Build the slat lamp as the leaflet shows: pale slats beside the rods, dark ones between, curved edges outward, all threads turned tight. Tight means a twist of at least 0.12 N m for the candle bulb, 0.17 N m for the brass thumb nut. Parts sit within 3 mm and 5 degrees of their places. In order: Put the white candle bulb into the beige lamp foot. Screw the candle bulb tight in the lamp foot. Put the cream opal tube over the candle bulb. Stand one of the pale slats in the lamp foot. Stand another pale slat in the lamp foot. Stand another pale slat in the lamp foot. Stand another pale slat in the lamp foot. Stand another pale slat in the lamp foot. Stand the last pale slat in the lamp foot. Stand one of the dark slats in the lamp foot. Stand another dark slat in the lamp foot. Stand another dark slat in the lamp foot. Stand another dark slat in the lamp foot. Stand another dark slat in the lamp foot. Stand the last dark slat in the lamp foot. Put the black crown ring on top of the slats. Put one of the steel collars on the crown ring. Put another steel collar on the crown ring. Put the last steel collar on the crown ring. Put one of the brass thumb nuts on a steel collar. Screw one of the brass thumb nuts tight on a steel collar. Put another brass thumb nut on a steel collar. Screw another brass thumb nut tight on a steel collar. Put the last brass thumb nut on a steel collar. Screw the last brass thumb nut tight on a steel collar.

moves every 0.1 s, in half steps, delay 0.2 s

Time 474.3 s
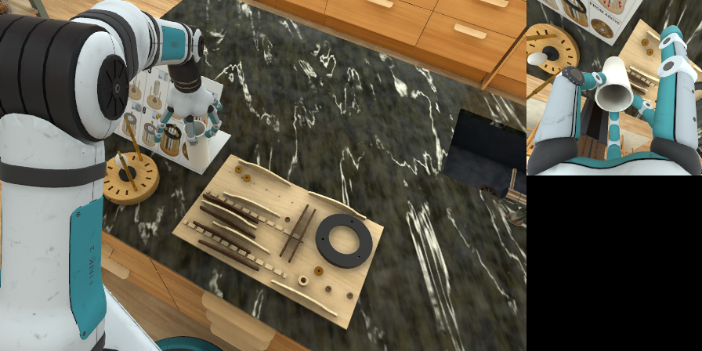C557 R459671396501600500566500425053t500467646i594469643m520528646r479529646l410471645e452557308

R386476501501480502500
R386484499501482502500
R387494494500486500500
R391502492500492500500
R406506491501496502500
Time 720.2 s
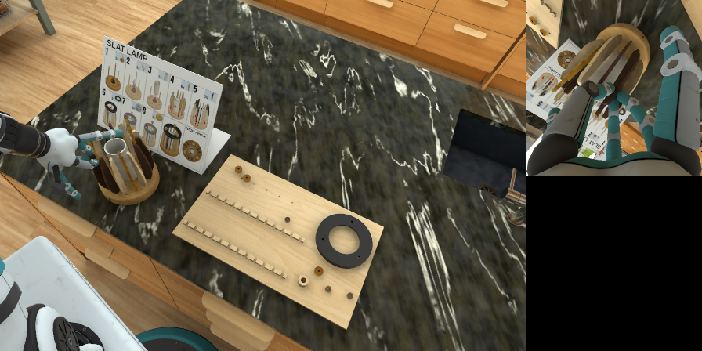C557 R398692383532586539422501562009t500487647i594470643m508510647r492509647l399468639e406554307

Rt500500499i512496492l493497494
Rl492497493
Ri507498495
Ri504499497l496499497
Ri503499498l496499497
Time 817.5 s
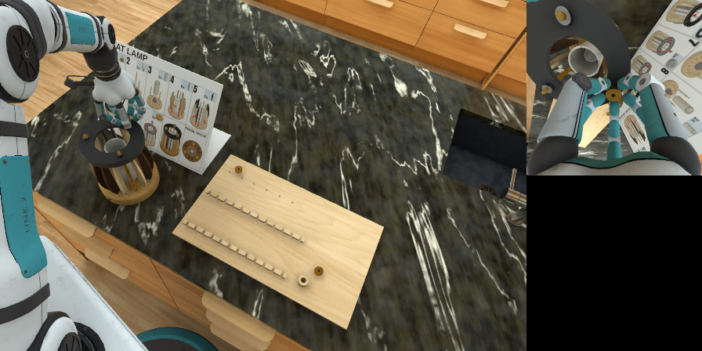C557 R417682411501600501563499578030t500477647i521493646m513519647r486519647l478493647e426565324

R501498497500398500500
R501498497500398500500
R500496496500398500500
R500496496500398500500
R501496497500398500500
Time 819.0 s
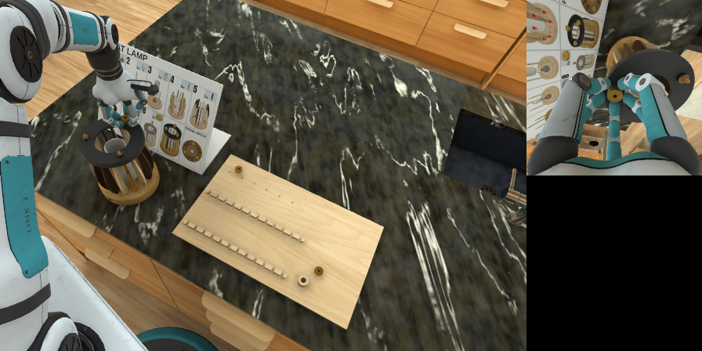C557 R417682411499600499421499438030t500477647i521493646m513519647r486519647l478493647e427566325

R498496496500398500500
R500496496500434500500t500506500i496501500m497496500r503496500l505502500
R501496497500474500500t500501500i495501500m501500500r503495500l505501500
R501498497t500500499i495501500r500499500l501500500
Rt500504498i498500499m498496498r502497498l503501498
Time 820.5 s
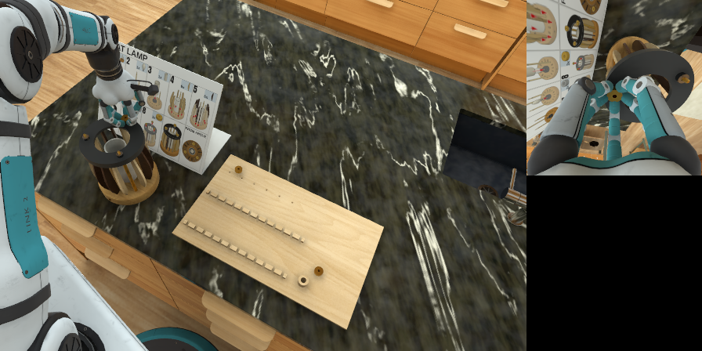C557 R417682411499600500407499464020t500484647i516495646m511515647r490515647l484495646e426565325

R501498497502608499500
R499498498502606499500
R499498498500604500500
R502498499500602500500
R502498499502602499500
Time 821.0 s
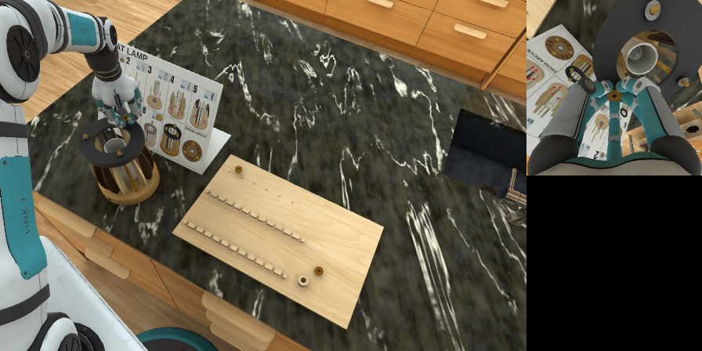C557 R416682411499600501425499566019t500483647i517495646m511514647r490514647l484494647e426565324

R502498499502602499500
R502498499500602500500i489503494m490492493l509504495
R502498499500602500500
R502498499502602499500
R502498499502602499500
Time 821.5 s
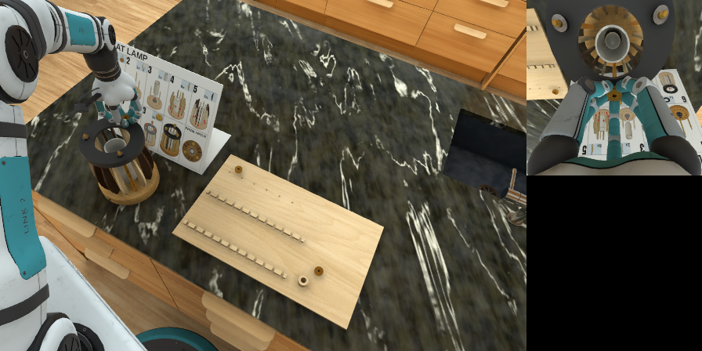C557 R416682411500600500510500599019t500483647i516495646m511514647r490514647l484494647e426565325

R502498499502604499500
R502498499502606499500
R504498498502606499500
R504498498502606499500
R504498498500606500500
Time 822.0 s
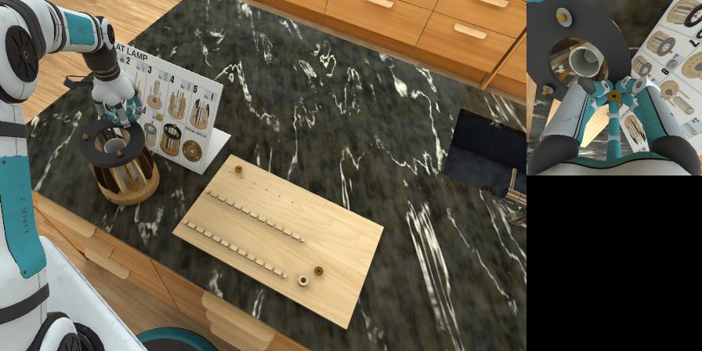C557 R416682411501600500583499556019t500483647i516495646m510514646r489514647l483494647e426565325

R503498496500608500500i490503495m492492495l510506495
R503498496502608499500
R503498496502606499500
R503498496502606499500t500506497i494502497m495494496r504494496l507503496
R503498496500608500500t500501499i499500499m499499499r501498499l502501499
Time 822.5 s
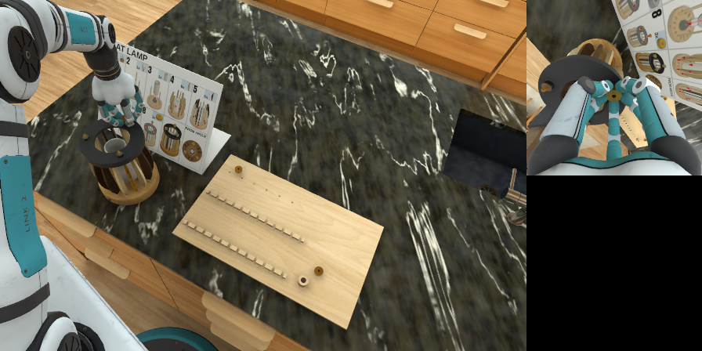C557 R416682411501600499588499452019t500483647i516495646m510515647r489514647l483494647e426566325

R501498497500598500500t500499500i501500500m500501500r499500500l500499500
R501498497500558500500m500501500l499500500
Rt500499500i501500500m500501500r500500499l499499500
Rt500499500r500500499
R500498496500500500500t500496500i504499500m502503500r498503500l497499500
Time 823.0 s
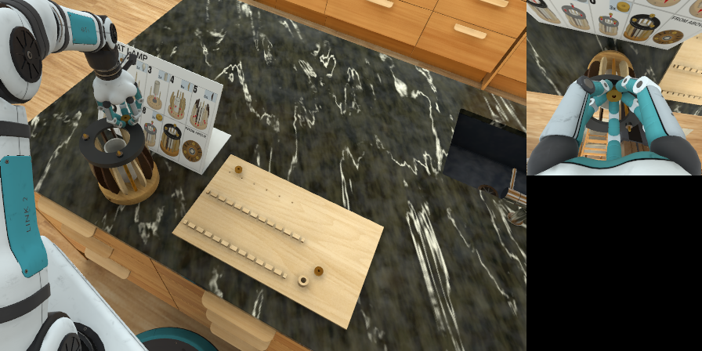C557 R417682411500600499531499405023t500481647i517494646m511516647r488516647l481494647e426566325

Rt500495499m503503499r497504499l496499499
Rt500496499
Rt500499500m501501500r500501500l499500500
R501498497502490499500i501499500
R501498497502452499500
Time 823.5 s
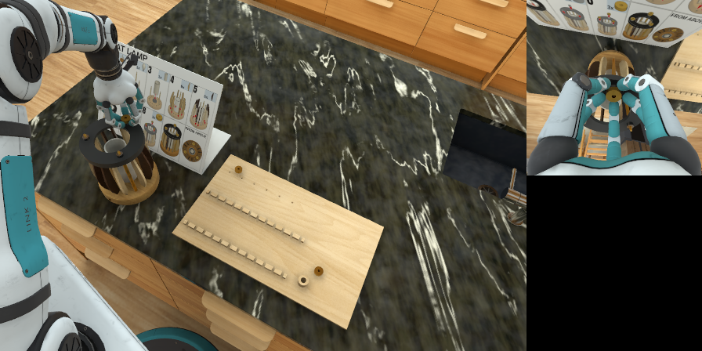C557 R417682411500600499531499405031t500476646i521494646m514519646r486519646l478492646e426566325

R500496496500414500500
R500496496500396500500
R501498497500394500500
R501498497500394500500
R500498496500392500500
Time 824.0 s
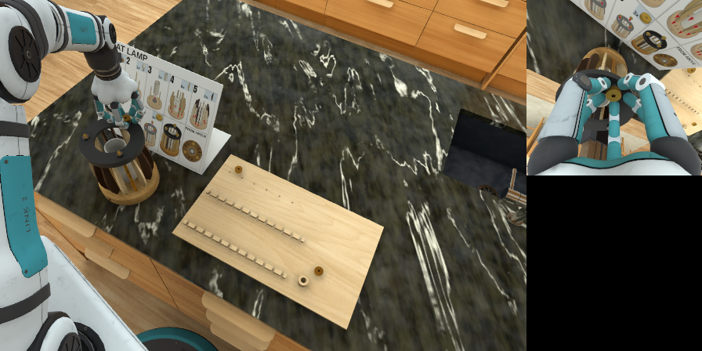C557 R417682411501600499582499442030t500477647i521493646m514519647r487519647l478493647e426565325

R500498496500392500500
R501498497500394500500
R501498497500394500500
R501498497500394500500
R500496496500394500500
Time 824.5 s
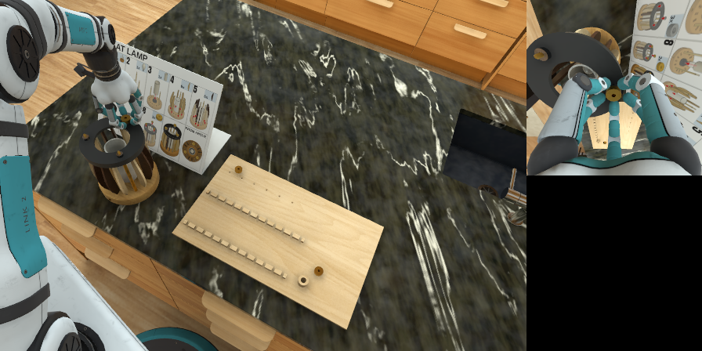C557 R417682411501600500593499537030t500477647i521493646m514519647r487519647l478493647e426565325

R500496496500396500500
R501498497500398500500
R501498497500398500500
R499498498500398500500
R498496496500398500500
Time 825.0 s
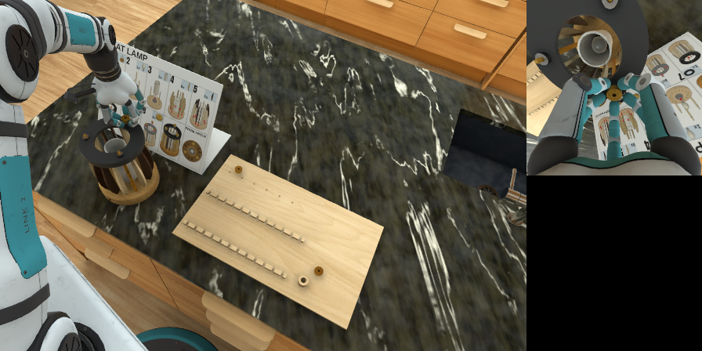C557 R417682411500600501522499598030t500477647i521493646m514519647r487519647l478493647e426565324

R500498496500398500500
R501498497500398500500
R501498497500398500500
R501496497500398500500
R500498496500396500500
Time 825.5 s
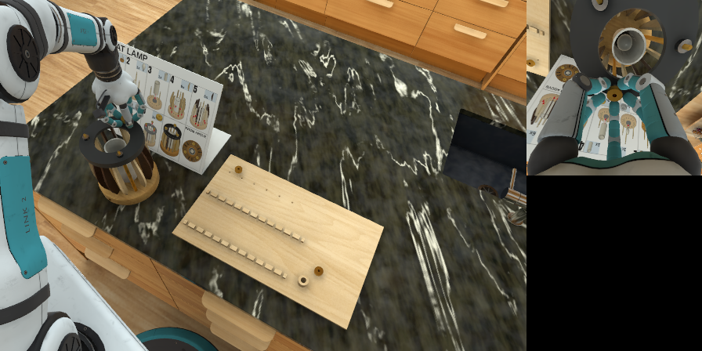C557 R416682411499600501440499580030t500477647i521493646m514519647r487519647l478493647e426565324

R500498496500394500500
R500498496500392500500
R501498497500392500500
R501498497500394500500
R501498497500394500500
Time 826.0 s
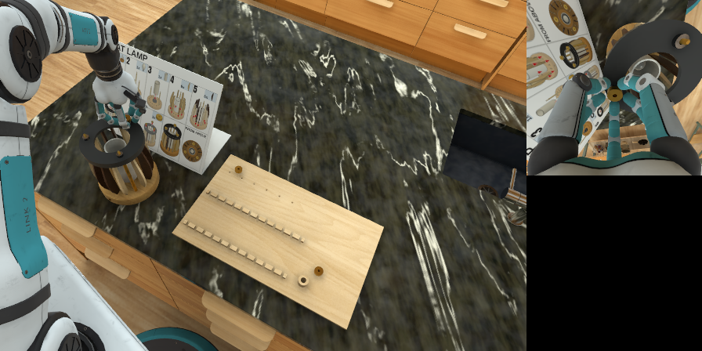C557 R416682411499600500401499485030t500477647i521493646m514519647r487519647l478493647e427565325

R500496496500394500500
R500496496500394500500t500504500i498501501m498497500r502497500l504502500
R500496496500392500500t500506500i496502501m497496500r503496500l506502500
R501498497500410500500t500506499i496502500m497496500r503496500
R501498497501450502500t500506500i494502500m497495500r503496500l506502500
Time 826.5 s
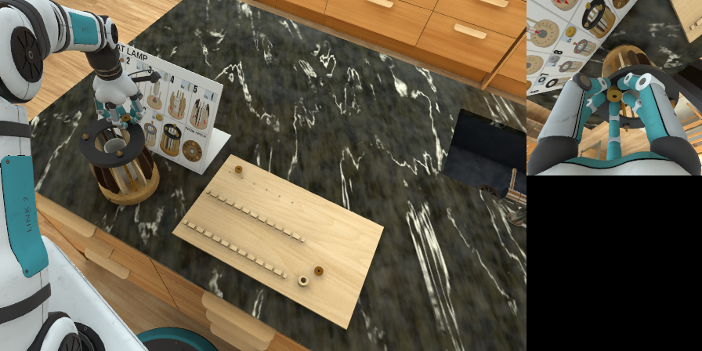C557 R417682411500600498458498409027t500479647i521493647m513518647r487518647l479493647e426566325

Rt500506500i494502500m497495500r501499500l501501499
Rt500502499i497501499m498497499r502497499l504502498
R500500496t500505496i493502495m496494495r506493495l509504494
R500500496500518500500t500508494i489503492m493490492r509489492l514505492
R500498496502558499500t500506496i493502495m495493495r507493495l510504495
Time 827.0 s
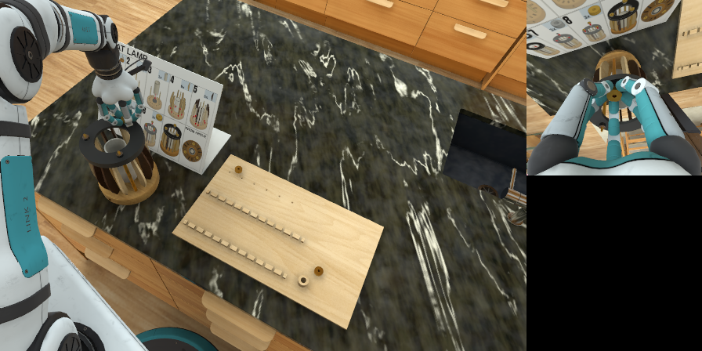C557 R417681411499600499489499401021t500484648i517495648m510515648r487516648l482493648e426566325

R501498497502592499500t500505497i493503496l509503496
R501496497500604500500t500506497i493504496r506493496l510503495
R501496497500606500500i491505495m493493495r506492495l511503495
R501498497500608500500t500507496i490505494m492492494r506490494l512503493
R500498496500608500500l512503494
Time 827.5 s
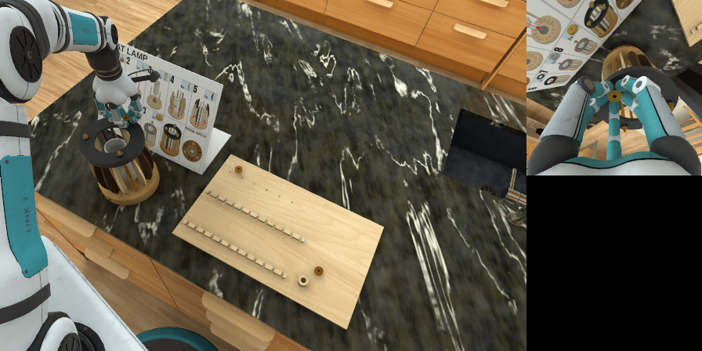C557 R417682411499600499429499429020t500484646i517494646m511514647r489515647l483494647e427566325

R500496496500606500500
R499496498500606500500
R499496498500608500500
R499496498502608499500
R499496498502604499500
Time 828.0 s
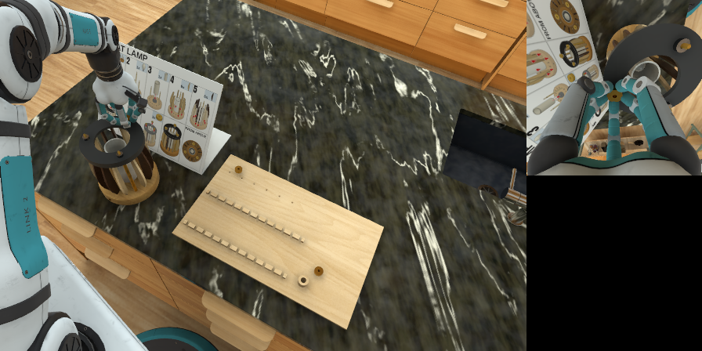C557 R417682411498600500402499521019t500484646i517494646m511514646r489514646l484494647e427565325

R499496498500602500500
R500496500500602500500
R500496500500602500500
R500496500500602500500t500508496i490506494r506492495l511503494
R502496499502604499500
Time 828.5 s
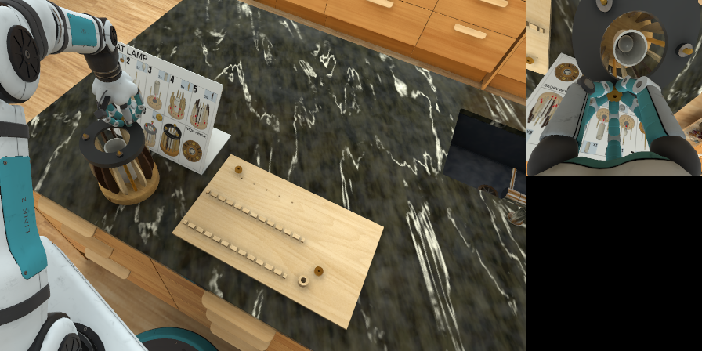C557 R416682411500600501462499592019t500483646i517494646m511514646r489514646l484494647e426565324

R502496499502604499500
R502496499503602501500
R502496499501602502500
R502496499500604500500
R502496499500606500500
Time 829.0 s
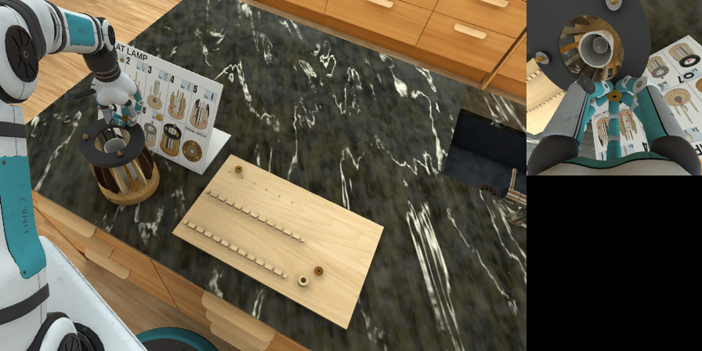C557 R416682411501600501554499584019t500483646i517494646m511514646r489514646l484494647e426565324

R502496499502606499500
R502496499502606499500
R502496499502608499500
R504496498502608499500
R504496498500606500500
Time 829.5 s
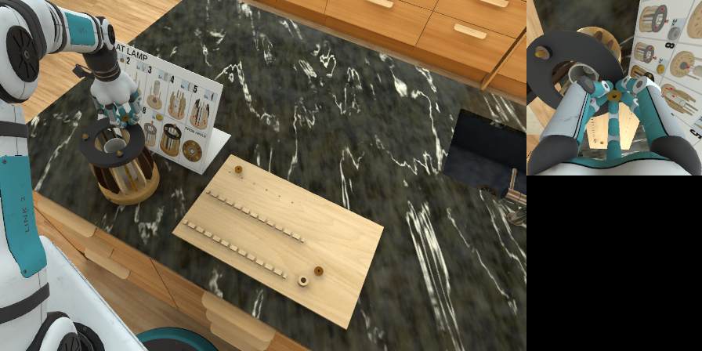C557 R416682411501600500600499502019t500483646i517494646m510514646r489514646l483493647e426566325

R504496498500606500500i491505495m493493495r507493495l512503494
R503496496502608499500t500504498i495502498m496497498r504497498l506501497
R503496496502608499500t500499500i500499500m501500500r500499500l501500500
R503496496500584500500i501500500r499500500l499500500
R503498496500540500500t500499500m500501500r499500500
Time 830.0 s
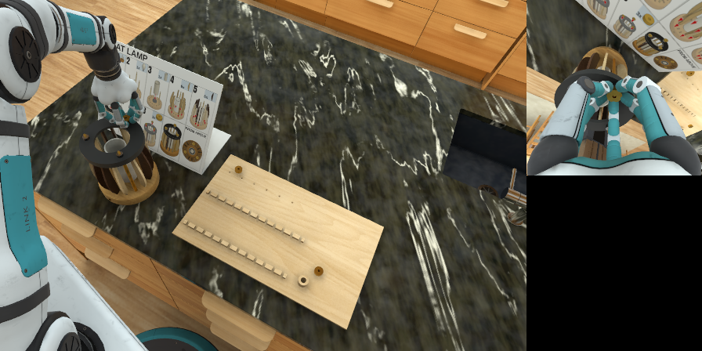C557 R416682411500600499556499417020t500483646i517494646m510515646r488515647l483493647e426566325

R501498497500510500500i501501499m500501499r500501499l500500499
Rt500499500i502500500m501502500r499501500l499499500
Rt500496499i504499500m502503500r498503499l497498499
Ri503499500
Rt500497500m501501500r499501500
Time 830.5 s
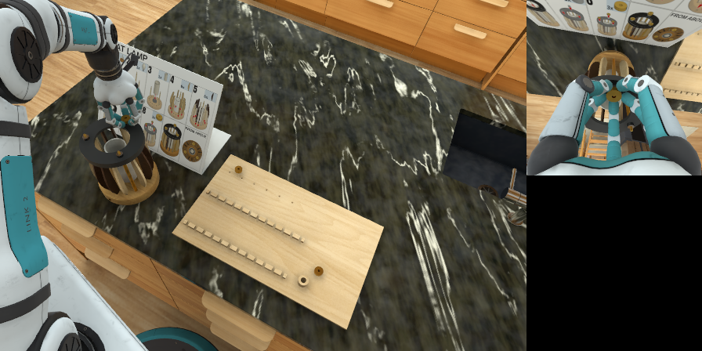C557 R417682411500600499530499405025t500480646i519494646m512517646r487516647l480493647e426566325

R500498496500476500500r500501500l499500500
R500498496500434500500m500501500
R500498496500404500500l500501500
R501496497500394500500
R501496497500394500500i501500501
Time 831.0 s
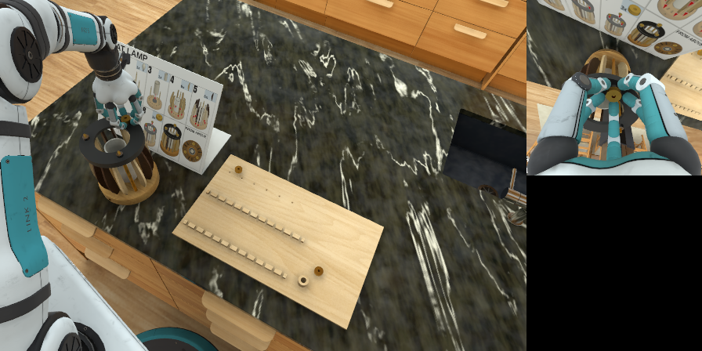C557 R417682411501600499567499425029t500477646i521493646m513518646r486518646l478492647e426566325

R501498497500394500500
R500498496500392500500
R500498496500392500500
R500498496501394502500
R501498497501394502500
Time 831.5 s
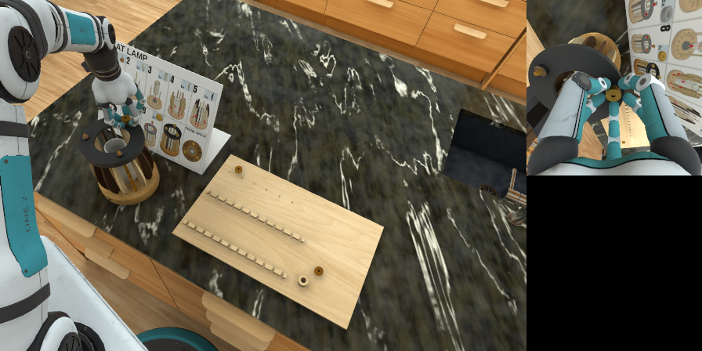C557 R417682411502600500599498516030t500477646i522493647m513519646r486518646l478492647e426565325

R501496497500394500500
R501496497500394500500
R500498496500396500500
R500498496500398500500
R501498497500398500500
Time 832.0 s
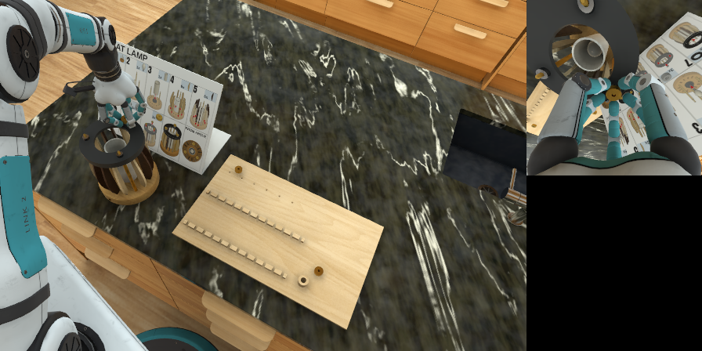C557 R417682411500600501542499591030t500477646i522493647m513519646r486518646l478492647e426565324

R501498497500398500500
R501498497500398500500
R498496496500398500500
R500496496500398500500
R501498497500398500500
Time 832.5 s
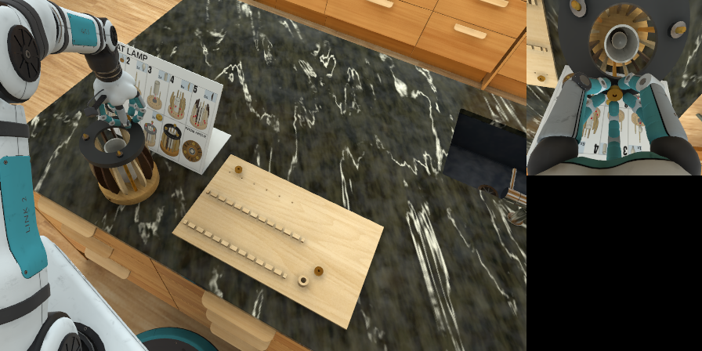C557 R417682411499600501450499587030t500477646i522493647m513519646r486518646l478492647e426565324

R501498497500398500500
R501498497500398500500
R500498496500396500500
R500498496500394500500
R500498496500394500500
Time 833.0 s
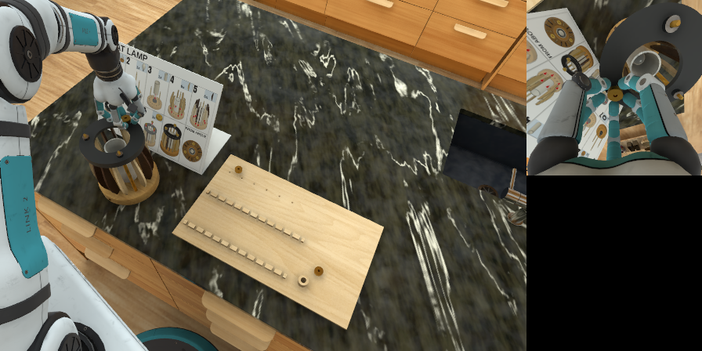C557 R417682411499600500400499509030t500477646i522493647m513519646r486518646l478492647e427565325

R501498497500394500500
R501498497500394500500
R500496496500392500500i498500500l501501500
R498496496500392500500t500504501i495501500m498497501r502498501l504502500
R499496498500394500500t500504500i494502499m498496500r503497500l505502500
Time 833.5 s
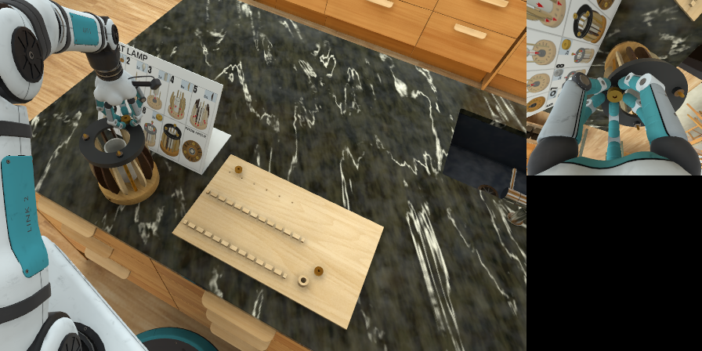C557 R417682411499600499438499421030t500477646i522493647m513519646r486518646l478493647e426566325

R501498497501422502500t500505500i494502499r503497500l505502500
R501498497501464502500t500506500i494502500m497495500r503496500l505502500
Rt500505500i499500500m500499500r501500500l505502500
Rt500502499i497501498m498496498r503497498l504501498
Rt500505495i492502494m495492494r506492494l509503494
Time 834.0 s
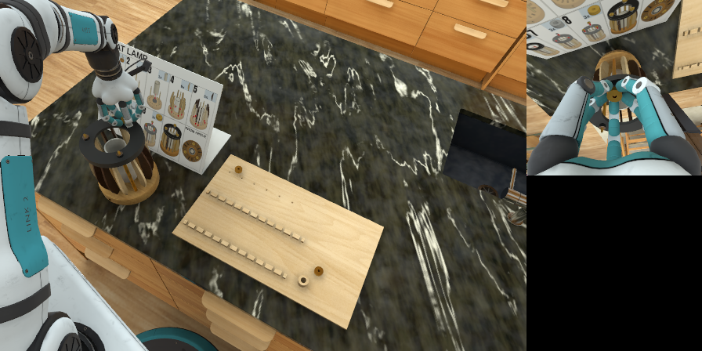C557 R416682411499600499490499401022t500483648i517495648m511516648r488516648l483495648e426566325

R500498496500528500500t500508494i487504492m492487492r509488492l513504491
R500498496502570499500t500509495
R501496497502598499500m492489493r507489494l512504493
R501496497500606500500t500508496
R501496497500594500500i489506494l512503494
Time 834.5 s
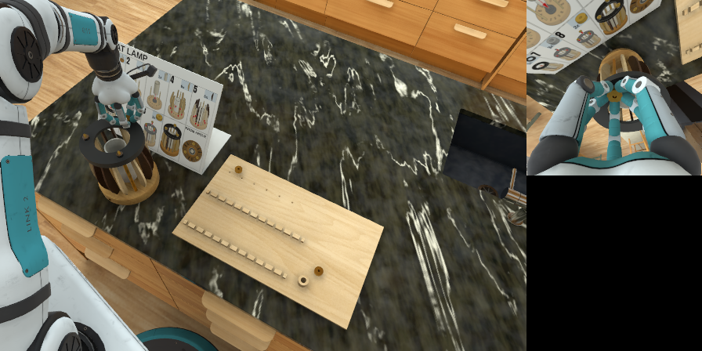C557 R416682411499600499457499410020t500483646i516494646m511514646r490516646l484496646e426566325

R501496497500566500500l512502494
R501496497500544500500
R501496497500536500500
R501496497502534499500
R501496497502534499500i489507493m491491493r505488493
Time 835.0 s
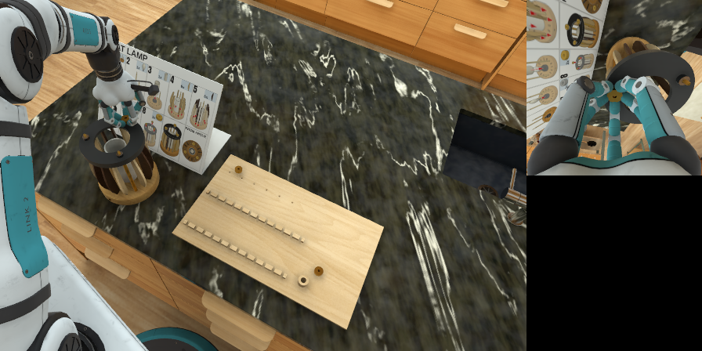C557 R417682411499600499409498459020t500483646i516494646m511514646r490516646l484495646e427566325

R501496497500538500500
R499496498500564500500
R499496498500592500500
R499496498502604499500
R499496498502606499500
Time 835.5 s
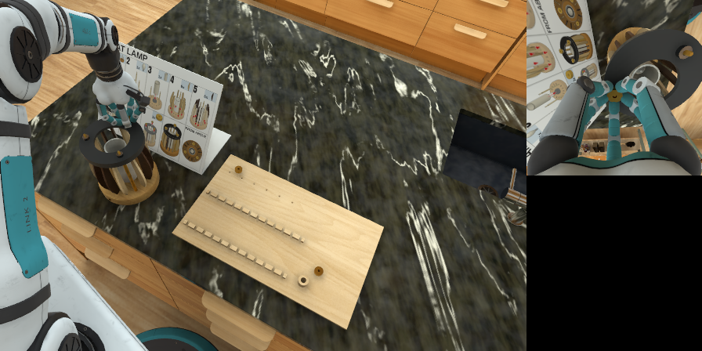C557 R417682411499600500401499511020t500483646i516495646m510515646r489515646l484495646e426565325

R499496498502606499500
R500496500500604500500
R500496500501586502500
R502496499503558501500
R502496499502540499500m493491494r506490494
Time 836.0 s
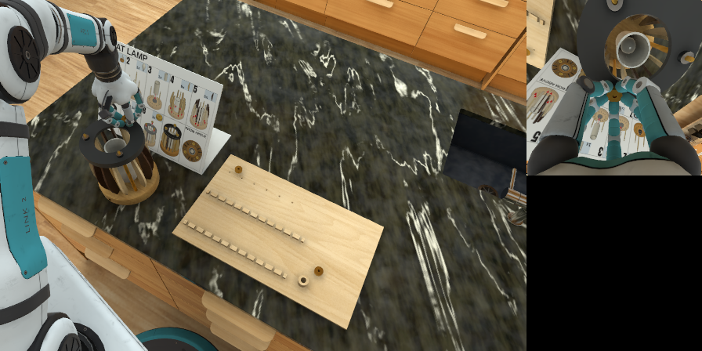C557 R416682411500600500449499586020t500483646i516495646m510515646r489514646l484494646e426565325

R501498497500494500500
hold
hold
hold
hold
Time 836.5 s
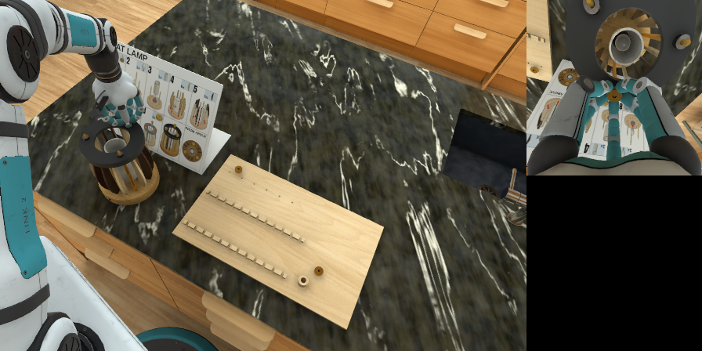C557 R416682411500600501455499589023t500481647i518495647m511516647r488515646l483493647e426565325

Rt500507497i491504495m496492496r505493496l509504495
Rt500502499i497501499m498497499r502498499l503501499
Rt500499500i501500500m500501500r500501500l499500500
hold
Rt500499500m500501500r499501500
Ri501500500l499500500
Rt500497500i503499500m502502500r498502500l497499500
Rt500497499i503499499m502503499
Rm502502499r499501499
Rt500499500i501500500m501500500r500501500l497500500
Ri501499501m501500501
Rr500501501
hold
